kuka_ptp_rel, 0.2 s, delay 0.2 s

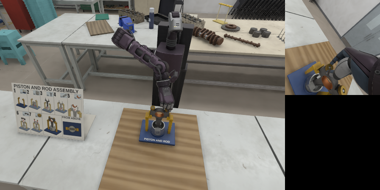R joints 135 16 -118 104 99 -45 55, 477 71 231, 0 0 -100, 84 54 0, 9, tips 12 24 104, 13 53 105, 5 38 53, -8 36 47, -18 35 43. Torso joints 558. Base. Camera 998 111 789, -70 -23 -68, -30 95 0

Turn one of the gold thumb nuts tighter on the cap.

PTP_REL {A1 -0.10, A2 0.12, A3 0.00, A4 0.10, A5 -0.15, A6 0.22, A7 -0.09}
GRIP(18.5)
SET_thumb({thumb_x 0.0, thumb_y -5.0, thumb_z 0.0})
SET_index({index_x -0.7, index_y 5.5, index_z 0.2})
SET_middle({middle_x 0.0, middle_y -0.5, middle_z 2.0})
SET_ring({ring_x 0.0, ring_y -0.6, ring_z 1.7})
